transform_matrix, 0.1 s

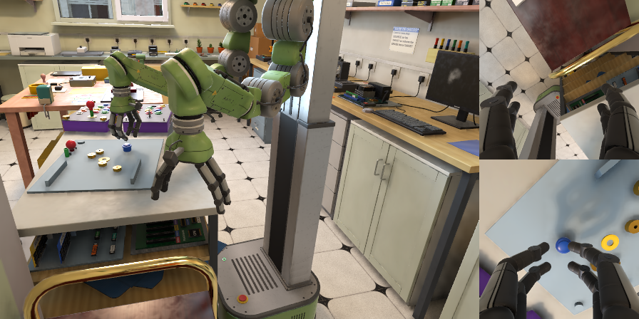R 524 -159 68, 0 -1 -100, 76 65 -1, 28, tips 18 -22 147, 18 22 147, -18 22 147, -18 -22 147. L 417 463 138, 0 0 -100, 79 -62 0, 126, tips 18 74 147, 18 -74 147, -18 -74 147, -18 74 147. Base. Camera 536 1050 494, -33 -85 -41, -94 34 3
right matrix: -0.647 0.763 -0.005 0.524 0.763 0.647 -0.007 -0.159 -0.002 -0.008 -1.000 0.068; gripper: 0.028; thumb: 0.018 -0.022 0.147; index: 0.018 0.022 0.147; middle: -0.018 0.022 0.147; ring: -0.018 -0.022 0.147
left matrix: 0.616 0.787 -0.001 0.417 0.787 -0.616 -0.001 0.463 -0.002 0.000 -1.000 0.138; gripper: 0.126; thumb: 0.018 0.074 0.147; index: 0.018 -0.074 0.147; middle: -0.018 -0.074 0.147; ring: -0.018 0.074 0.147
base: 0.000 0.000 0.000

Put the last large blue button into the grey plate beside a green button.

right matrix: -0.659 0.752 0.002 0.528 0.752 0.659 0.000 -0.148 -0.001 0.002 -1.000 0.062; thumb: 0.018 -0.022 0.146; index: 0.018 0.022 0.146; middle: -0.018 0.021 0.147; ring: -0.018 -0.021 0.146
left matrix: 0.616 0.788 -0.001 0.417 0.788 -0.616 -0.001 0.463 -0.002 0.000 -1.000 0.138
